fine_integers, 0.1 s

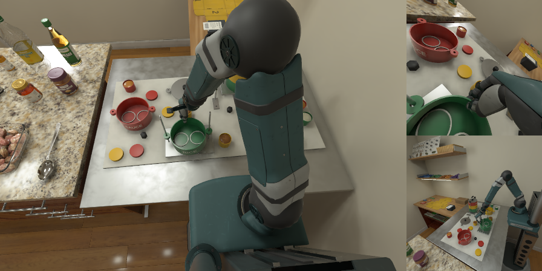R 449 216 78, -26 9 -96, 95 18 -24, 0, tips 15 41 123, 24 51 124, 6 52 125. Base. Head -4 62. Camera 4 169 764, 46 -3 -88, -7 -100 0
44862,21556,7750,-18577,-22032,1449,0,1479,4062,12334,2392,5124,12450,614,5229,12487,0,0,0,-745,10860

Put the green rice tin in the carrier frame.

44860,21571,7241,-18547,-22015,1469,0,2098,8083,9826,1848,3161,11412,389,3096,11037,1,0,0,-737,10852
